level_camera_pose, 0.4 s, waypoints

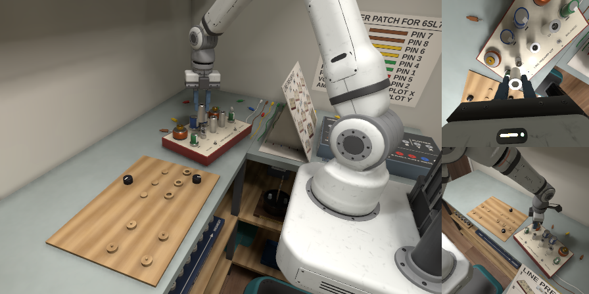R -44 360 846, 0 100 -1, 98 0 21, 26. Base. Camera 537, 3 52 85, 100 -6 0
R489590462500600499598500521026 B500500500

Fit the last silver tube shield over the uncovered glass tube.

R491591466500600500597500523016
